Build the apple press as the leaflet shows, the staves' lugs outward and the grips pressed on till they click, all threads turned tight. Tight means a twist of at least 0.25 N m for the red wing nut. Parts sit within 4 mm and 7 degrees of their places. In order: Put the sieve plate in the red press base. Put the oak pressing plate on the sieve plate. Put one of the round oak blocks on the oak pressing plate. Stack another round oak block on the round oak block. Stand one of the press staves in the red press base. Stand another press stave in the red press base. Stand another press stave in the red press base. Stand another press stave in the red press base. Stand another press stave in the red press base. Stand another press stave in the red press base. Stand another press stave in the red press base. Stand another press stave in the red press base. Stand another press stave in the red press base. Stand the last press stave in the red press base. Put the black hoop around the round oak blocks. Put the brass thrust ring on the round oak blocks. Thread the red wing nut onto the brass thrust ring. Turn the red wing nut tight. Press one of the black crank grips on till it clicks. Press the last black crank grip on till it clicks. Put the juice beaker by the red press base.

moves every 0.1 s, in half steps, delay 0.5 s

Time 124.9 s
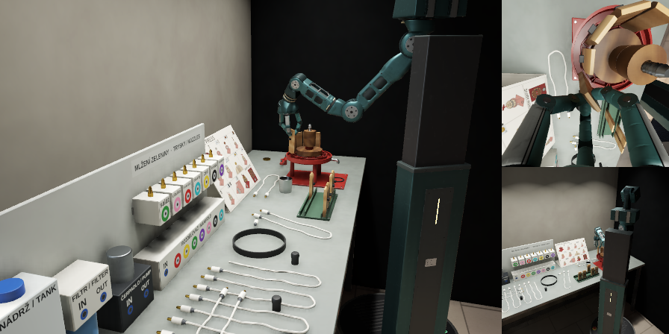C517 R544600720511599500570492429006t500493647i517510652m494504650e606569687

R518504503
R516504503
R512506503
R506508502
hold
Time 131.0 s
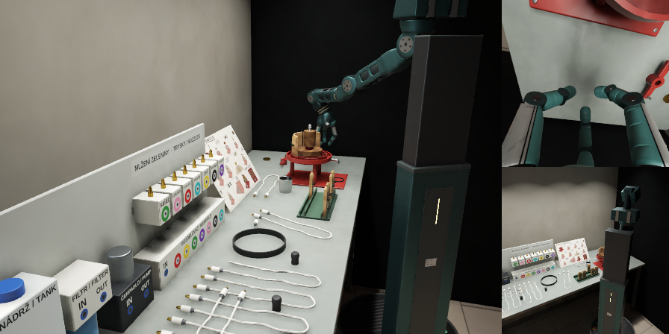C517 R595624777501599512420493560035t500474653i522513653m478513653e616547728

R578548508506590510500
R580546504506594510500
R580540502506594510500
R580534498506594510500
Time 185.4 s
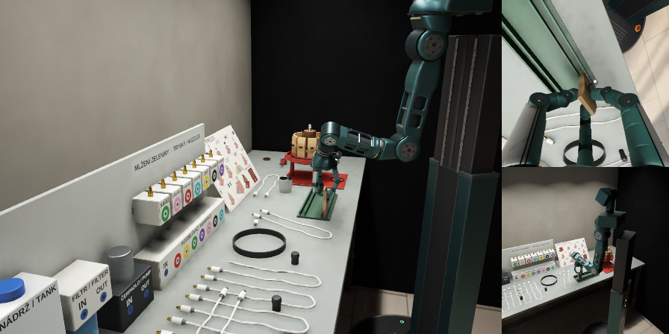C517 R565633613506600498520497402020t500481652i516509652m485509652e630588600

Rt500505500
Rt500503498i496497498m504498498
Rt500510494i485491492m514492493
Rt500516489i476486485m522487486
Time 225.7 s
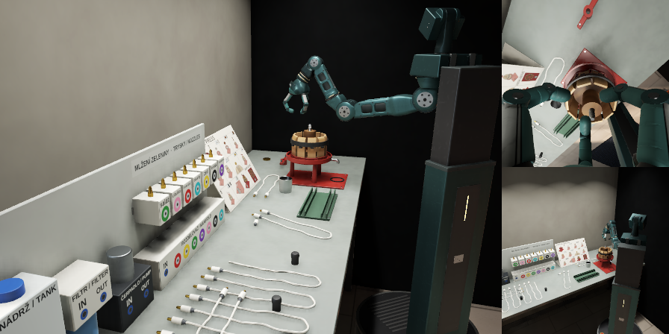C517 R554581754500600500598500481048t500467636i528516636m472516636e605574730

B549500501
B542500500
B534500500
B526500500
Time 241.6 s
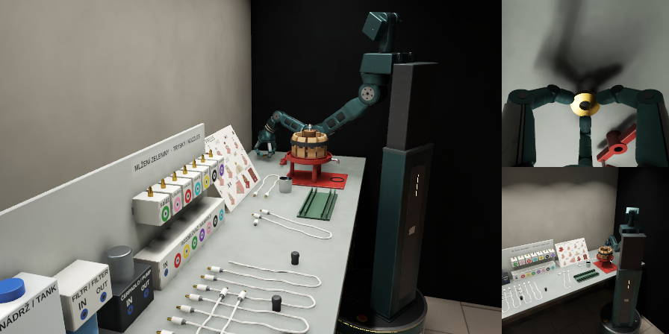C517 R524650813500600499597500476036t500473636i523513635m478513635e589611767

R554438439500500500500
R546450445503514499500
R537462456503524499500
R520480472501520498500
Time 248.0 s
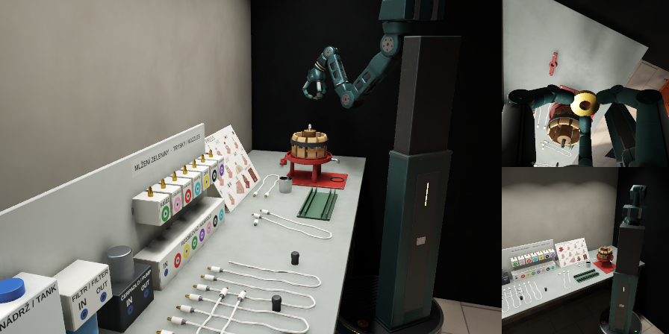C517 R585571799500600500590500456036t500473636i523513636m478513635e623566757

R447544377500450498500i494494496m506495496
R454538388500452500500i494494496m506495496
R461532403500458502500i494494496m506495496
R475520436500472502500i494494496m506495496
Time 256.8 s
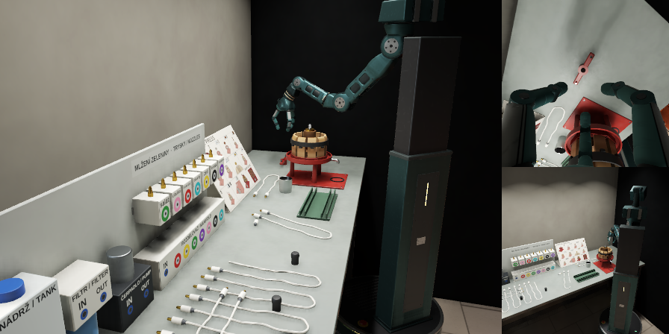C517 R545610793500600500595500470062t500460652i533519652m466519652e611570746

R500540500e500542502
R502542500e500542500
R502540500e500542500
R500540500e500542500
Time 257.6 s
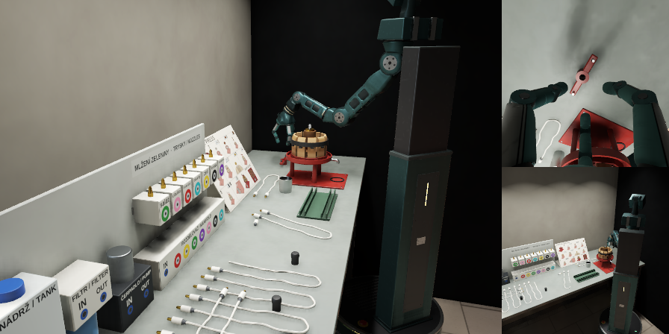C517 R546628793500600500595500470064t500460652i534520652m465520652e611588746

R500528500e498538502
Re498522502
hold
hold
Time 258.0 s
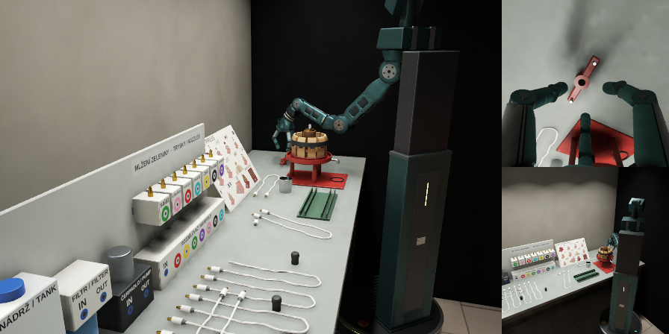C517 R546637793500600500595500470064t500460652i534520652m465520652e611597746

hold
hold
R498526498
R494546497
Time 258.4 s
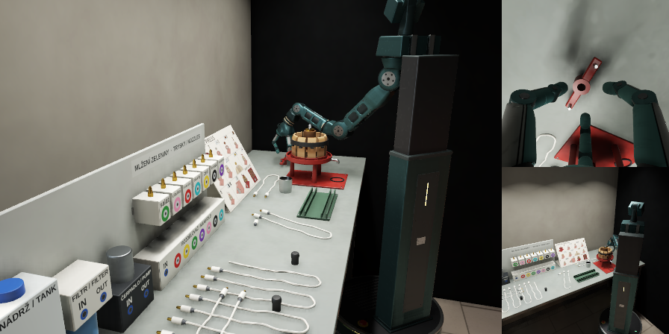C517 R545640793500600500595500470064t500460652i534520652m465520652e610601746

R496550497
R498534500500500500500
R500526500
R500518500t500502500i498499500m502499500
R500514500t500508500i493496500m507496500
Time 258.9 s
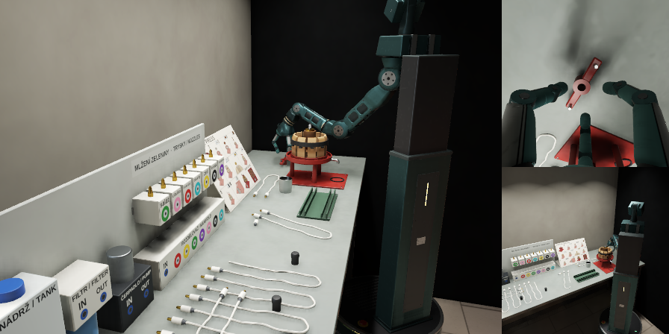C517 R545644792500600500595500470064t500460652i534520652m465520652e611602745

R500510500t500501500i498499500m502499500
Rt500504499i494496498m507496498
Rt500503500i497499500m503498500
Ri497498500m504498500
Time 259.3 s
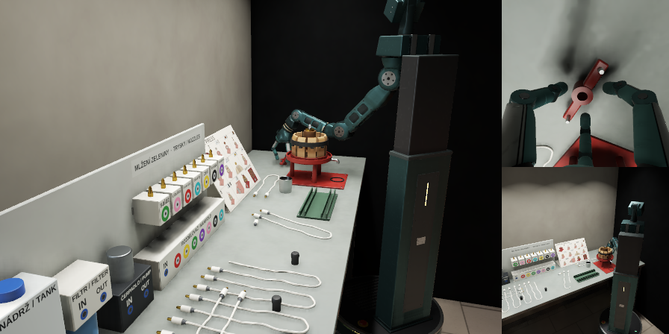C517 R545651792500600500595500470063t500460652i534520652m465520652e611603745

Rt500503501i498499501m502499501
Rt500500501i499500500m501500500
Rt500505499i494496498m506496498
Rt500502500i499499500m502499500
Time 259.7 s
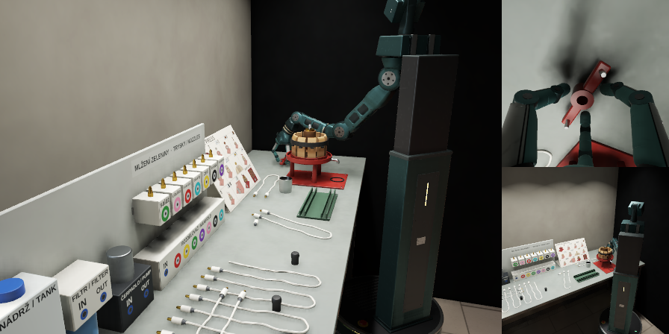C517 R545652792500600500595500470050t500465652i528516651m472516651e612603745

Rt500505500i497498501m503498501
Rt500499500i498499501m502499501
Rt500499500i497498501m503498501
Ri496498500m504497500
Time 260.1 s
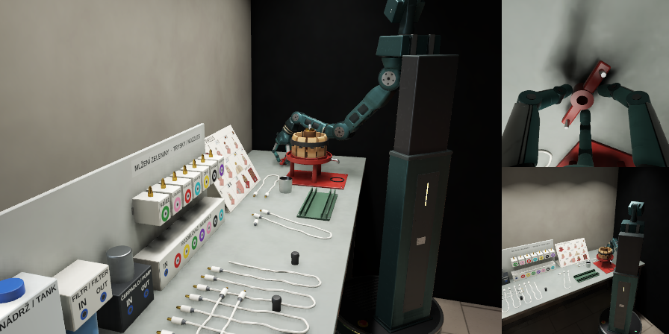C517 R545652792500600500595500470045t500468653i526515652m474515652e612603745

Ri496498500m504497500
Ri495497500m505497500
Rm505497500
Ri499500500m505497500
Rt500507498i492496496m508495496
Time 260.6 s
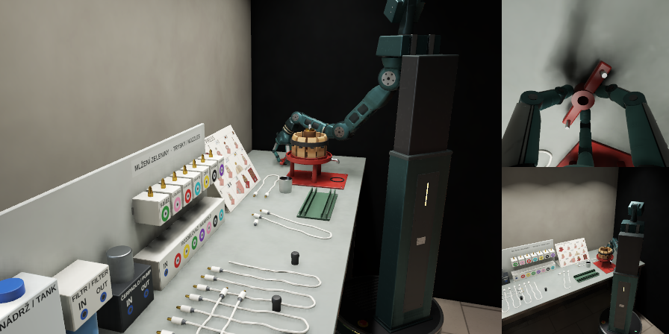C517 R545652792500600500595500470039t500469653i523513653m478513653e612603745

Rt500517494i480489489m519489488
Rt500521491i476486485m523487484
Rt500520492m522487486
Rm520488487
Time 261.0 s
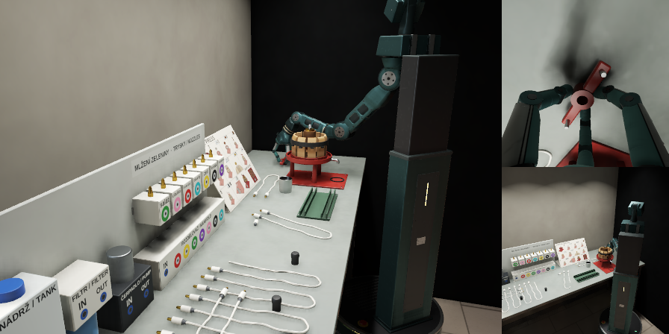C517 R545652792500600500595500470033t500468653i519511653m482511653e612603745

Ri478487487
hold
hold
R500492500
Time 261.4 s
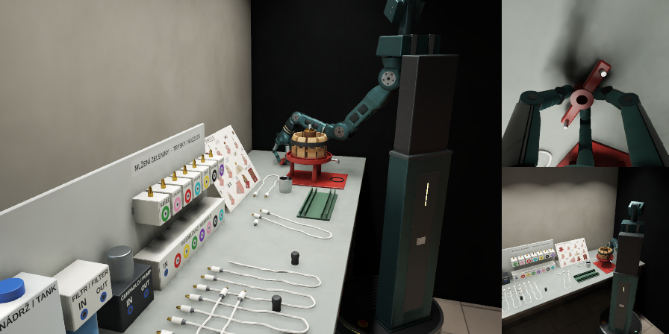C517 R545652792500600500595500470028t500470652i517510652m485509651e612603745

R500484500
R500474500
R498466498500498500500
R488448486500486500500t500522490i476485484m523487485
R476430470498472500500t500525489i473483481m525485482
R462412456498458500500t500527487i470482478m528483479
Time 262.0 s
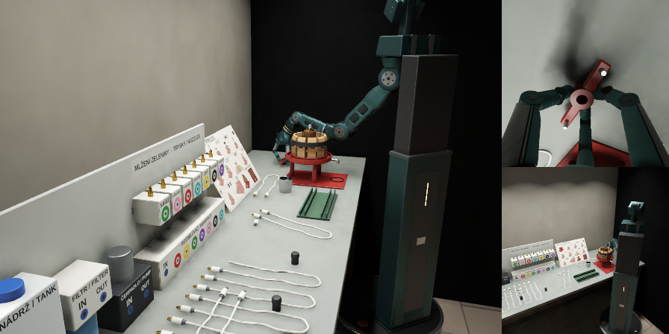C517 R545651792500600500595500470028t500470652i517510652m485509651e611603745

R457406447498450498500i470481478
R450398440500444500500i471481478m528484480
R449394436500442500500i471481478
R449392432500442500500i471481478
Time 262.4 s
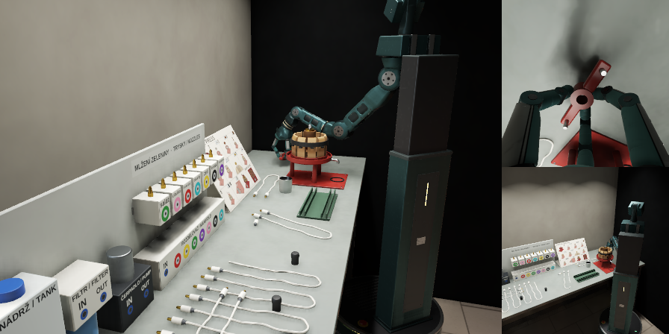C517 R542641790500600500598500479028t500471652i517510652m485509651e609601745

R449392430500444498500i471481478
R449394430498446498500i471481478
R448392430498450500500i471481478
R449394430500454500500i471481478
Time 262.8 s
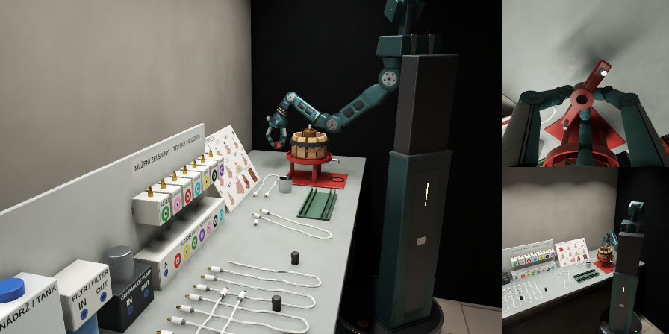C517 R531619776501600500598499522028t500471652i517510652m485509651e599591747

R451398432500456502500i471481478
R455402435498460502500i471481479m527484481
R458410439498466502500i471481479m527484481
R465424448500474502500i471481479m527484481
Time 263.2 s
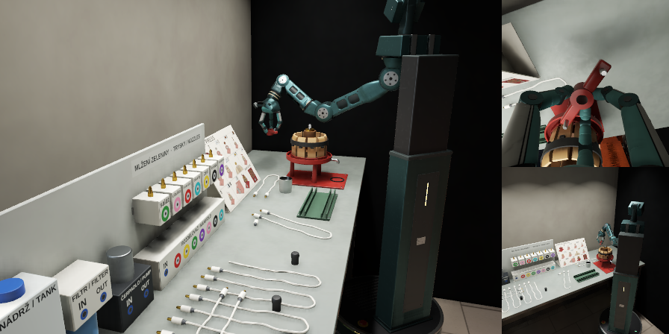C517 R522600764502600500585498553028t500471652i517510652m485509651e586575745

R473440460500482502500i471481479m527484481
R485464478498490502500i471481479m527484481
Ri471480479m527484481
Ri471480479m527484481
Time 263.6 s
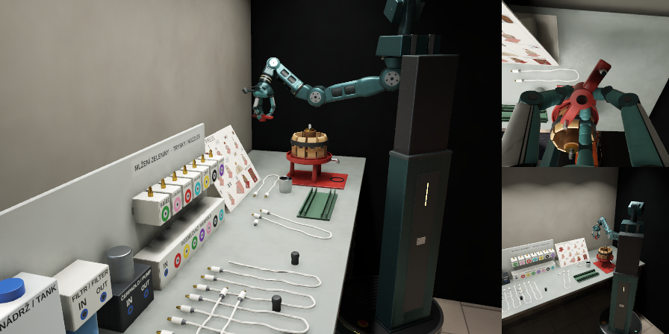C517 R512580750501600501566499575028t500471652i517510652m485509651e576555741

Ri472480479m527484481
Ri472480479m527484481
Ri472480479m527484481
Ri472480479m527484481 B498500498
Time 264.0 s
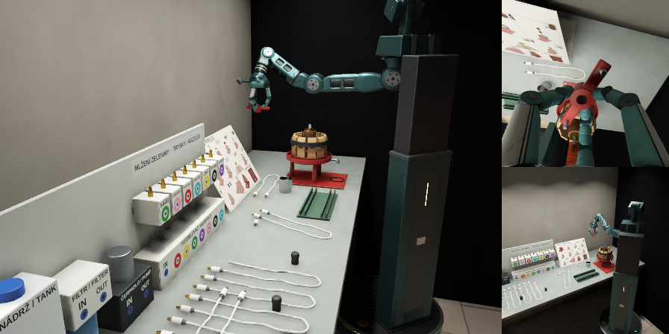C517 R509572744501600500559500581028t500471652i517510652m485509651e574545738

Rt500527487i472480479m527484481 B490500492
R502496500i472480478m527484481 B479500482
Ri472480478 B468501470
R507492493i472480479 B458502460
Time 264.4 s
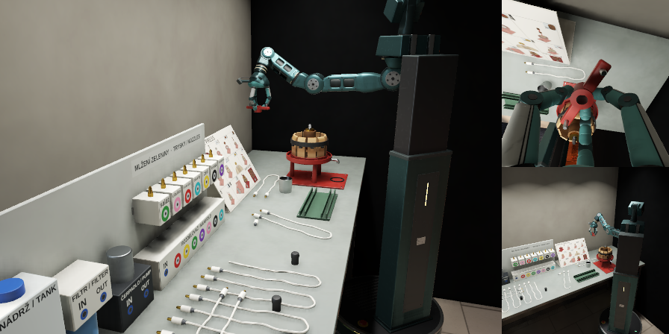C517 R509573745500600500559500580028t500471652i517510652m485509651e574545739

Ri472480479 B449502453
Ri472480479 B441503449
Ri472479479m526484482 B435503444
R500498498i472479479m526484482 B431504440
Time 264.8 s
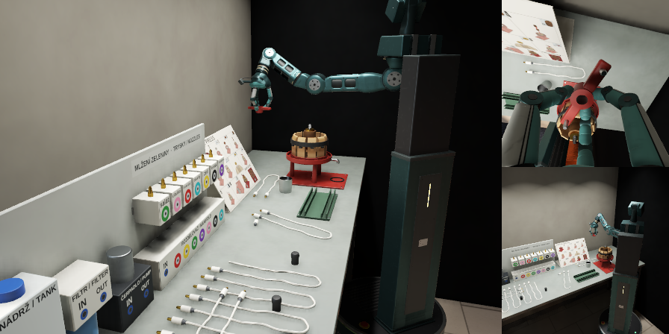C517 R513573745501600500563500578028t500471652i517510652m485509651e579545735

Ri472479479m526484482 B430504438
R502496498i472479479m526484482 B430504437
Ri472479479m526484482 B431504440
Ri472479479m526484482 B434504443
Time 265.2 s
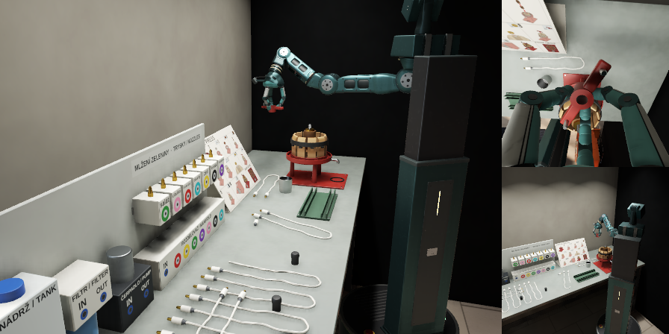C517 R531573744500600500573500568028t500471652i517510652m485509651e593545725

Ri472479479m526484482 B439503447
Rt500528486i472479478m526484482 B446503454
Ri472479478m526484482 B455502461
Ri472479478m526484482 B465502470
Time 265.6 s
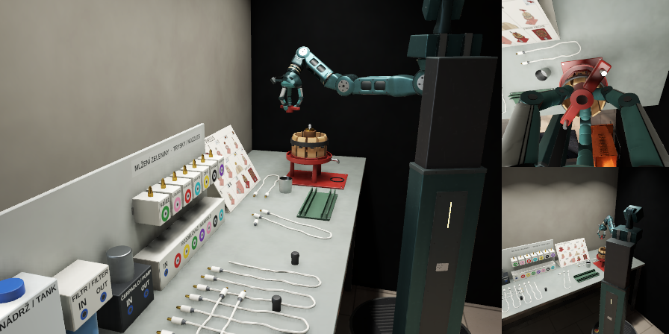C517 R554572738500600500585500552028t500471652i517510652m485509651e609545709

R500500504500500500500i472479478m526484482 B475501480
Ri472479478m526484482 B486501489
R497500503i472479478m526484482
Ri472479478m526484482
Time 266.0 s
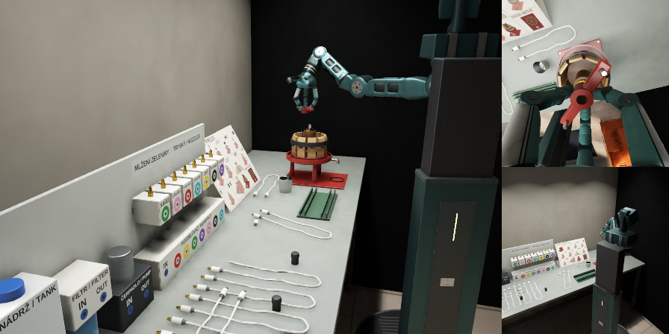C517 R566572731500600500591500541028t500471652i517510652m485509651e620545695

Ri472479478m526484482
Ri472479478m525484482
Ri472479478m525484482
Ri472479478m525484483
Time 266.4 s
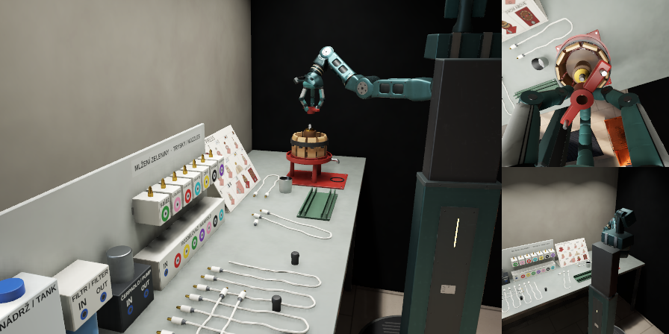C517 R570572728500600500593500538028t500471652i517510652m485509651e622546689

Ri472479478m525484483
Ri472478478m525484483
Ri472478478m525484483
Ri472478478m525484483
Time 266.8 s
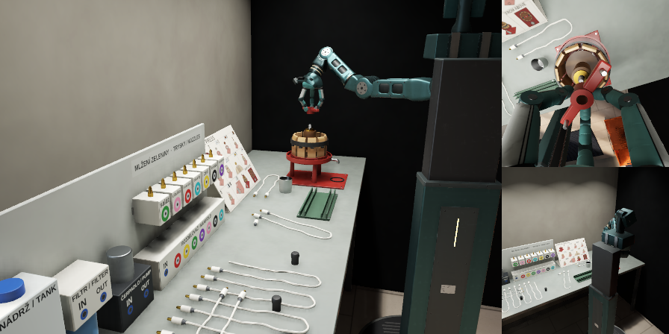C517 R570573729500600500593500538028t500471652i517510652m485509651e622545690

R501498497i472478478m525484483 B500500500
R500508496502500504500i472478478m525484483
R499520494505500507500i472478478m525484483
R500536496i472478478m525484483
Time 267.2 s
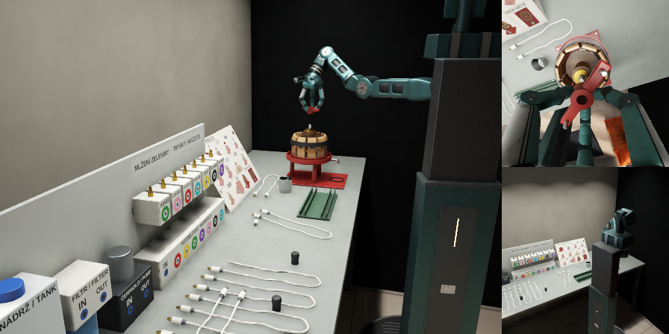C517 R570573729500600500593500538028t500471652i517510652m485509651e622545690

R501542497i472478478m525484483
R502538499i472478478m525484483
R502528499i472478478m525484483
R500518500i472478478m525484483
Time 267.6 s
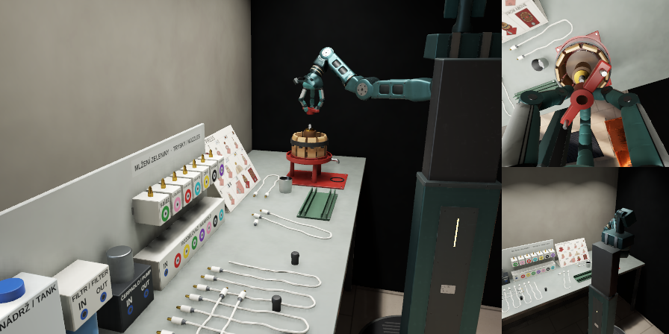C517 R570575729498600501593501538028t500471652i517510652m485509651e623550689

R500512500i472478478m525484484
R502510499i472478478m525484484
R501510497i472478478m525484484
R502508499i472478478m525484483
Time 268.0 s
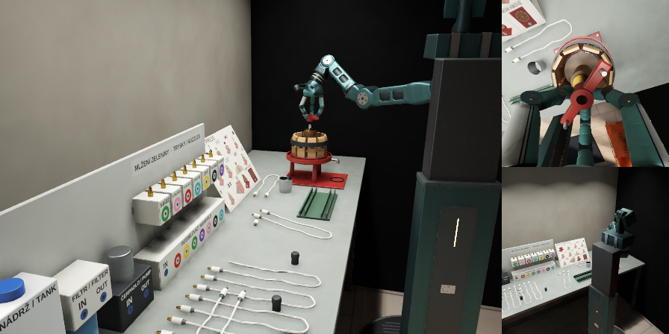C517 R570583728498600502593501538028t500471652i517510652m485509651e623557688

R500506500i473478478m524484483
R503506501500504500500i473478478m524484483
R503506501500512500500i473478478m524485483
R502506499500530500500i473478478m524485484
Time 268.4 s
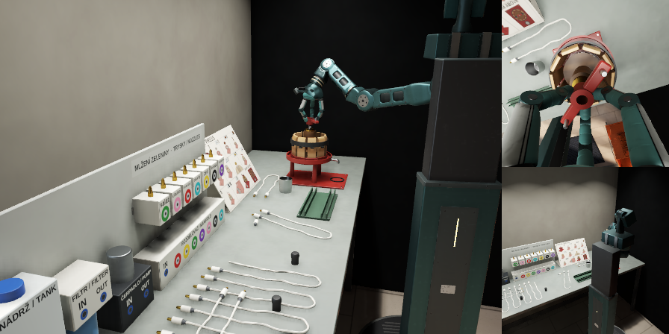C517 R569586728498600502593502538028t500470652i516509651m485509652e624559688

R502504499500546500500i473478478m524485484
R502504499500560500500i473478478m524485484
R501504497500566500500i473478478m524485484
R501504497500568500500i473478478m524485484
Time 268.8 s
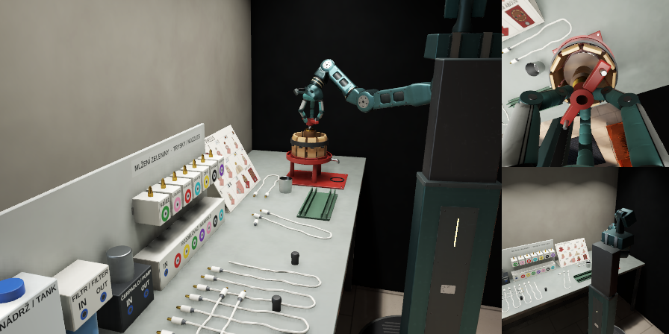C517 R569586728497600502594502535028t500471652i517510651m485509652e624560687

R499504498500568500500i473478478m524485484
R499502498500570500500i473478478m523485484
R499502498500566500500i473478478m524485484
R500502500500542500500i473478478m523485484
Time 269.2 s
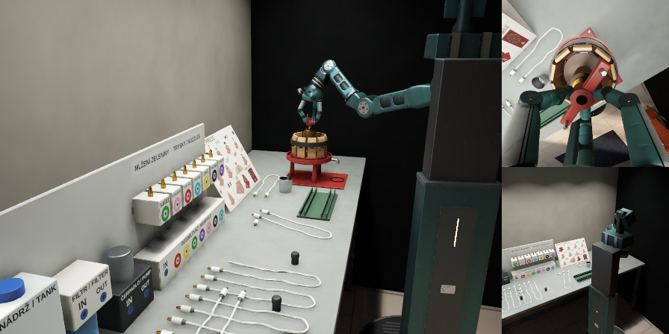C517 R569586727498600503600502498028t500471652i517510651m485509652e623567684

Ri473478478m523485484
Ri473477478m523485485
Ri473477478m523485485
R503504501t501524489i476481482m519487488
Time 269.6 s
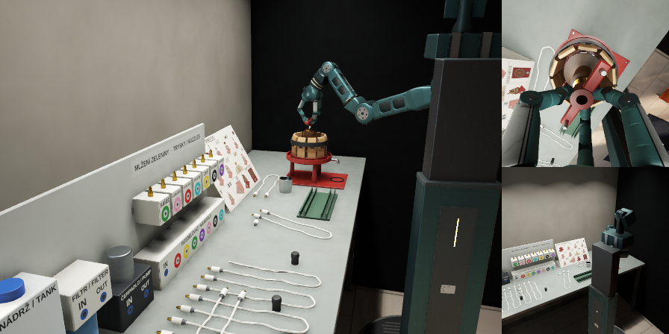C517 R569586727499600503586502448028t500471652i517510651m485509652e620571680

Rt501516494i484487490m513491493
Rt500493504i508501504m488506505
Rt500465506i531516507m464520507
R501504502t500455503i548527503m454527504
Rt500460498i541524500m455526497
R498500501500500500500t500476495i532519494m470517493
